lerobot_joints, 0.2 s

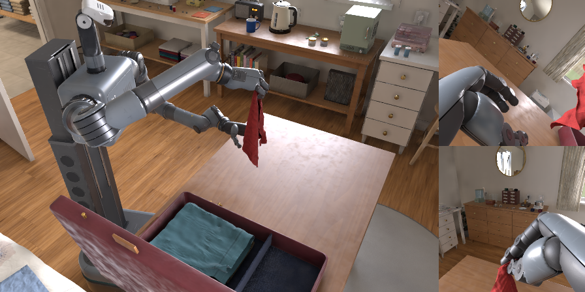R joints 106 72 -77 97 -104 49 -93, 639 -39 474, 37 56 -74, 93 -27 26, 0, tips 13 45 121, 24 48 124, 6 53 127, -13 48 121. L joints -1 28 -26 114 12 -18 93, 583 86 143, 38 -90 -22, -92 -38 -4, 40, tips 17 -19 124, 26 -75 125, 6 -75 124, -15 -75 121. Torso joints 607. Base. Camera 727 -1081 1054, -17 77 -62, 98 20 -2
{"right_j1.pos": 106.0, "right_j2.pos": 72.0, "right_j3.pos": -76.5, "right_j4.pos": 97.5, "right_j5.pos": -103.6, "right_j6.pos": 48.9, "right_j7.pos": -93.0, "right_grip.pos": 0, "right_thumb_x.pos": 12.6, "right_thumb_y.pos": 45.5, "right_thumb_z.pos": 121.5, "right_index_x.pos": 23.6, "right_index_y.pos": 48.4, "right_index_z.pos": 124.2, "right_middle_x.pos": 5.6, "right_middle_y.pos": 52.7, "right_middle_z.pos": 127.3, "right_ring_x.pos": -12.6, "right_ring_y.pos": 47.9, "right_ring_z.pos": 121.3, "left_j1.pos": -1.4, "left_j2.pos": 28.3, "left_j3.pos": -26.3, "left_j4.pos": 114.3, "left_j5.pos": 12.2, "left_j6.pos": -18.1, "left_j7.pos": 93.2, "left_grip.pos": 41, "left_thumb_x.pos": 16.8, "left_thumb_y.pos": -18.6, "left_thumb_z.pos": 123.5, "left_index_x.pos": 26.0, "left_index_y.pos": -74.6, "left_index_z.pos": 124.9, "left_middle_x.pos": 5.6, "left_middle_y.pos": -74.9, "left_middle_z.pos": 124.2, "left_ring_x.pos": -15.1, "left_ring_y.pos": -75.0, "left_ring_z.pos": 120.6, "t1.pos": 607.0, "forward.pos": 0.0, "left.pos": 0.0, "turn_left.pos": 0.0}

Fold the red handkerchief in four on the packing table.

{"right_j1.pos": 108.4, "right_j2.pos": 70.6, "right_j3.pos": -77.0, "right_j4.pos": 98.5, "right_j5.pos": -108.1, "right_j6.pos": 54.1, "right_j7.pos": -85.4, "right_grip.pos": 0, "right_thumb_x.pos": 21.1, "right_thumb_y.pos": 72.7, "right_thumb_z.pos": 107.3, "right_index_x.pos": 21.8, "right_index_y.pos": 28.6, "right_index_z.pos": 114.0, "right_middle_x.pos": 5.6, "right_middle_y.pos": 37.2, "right_middle_z.pos": 119.0, "right_ring_x.pos": -12.2, "right_ring_y.pos": 48.7, "right_ring_z.pos": 121.3, "left_j1.pos": -0.9, "left_j2.pos": 22.8, "left_j3.pos": -26.4, "left_j4.pos": 110.8, "left_j5.pos": 10.2, "left_j6.pos": -16.3, "left_j7.pos": 92.4, "left_grip.pos": 42, "left_thumb_x.pos": 16.9, "left_thumb_y.pos": -18.7, "left_thumb_z.pos": 123.6, "left_index_x.pos": 26.1, "left_index_y.pos": -74.5, "left_index_z.pos": 124.9, "left_middle_x.pos": 5.6, "left_middle_y.pos": -75.3, "left_middle_z.pos": 125.1, "left_ring_x.pos": -15.4, "left_ring_y.pos": -75.0, "left_ring_z.pos": 120.6, "t1.pos": 607.0, "forward.pos": 0.0, "left.pos": 0.0, "turn_left.pos": 0.0}
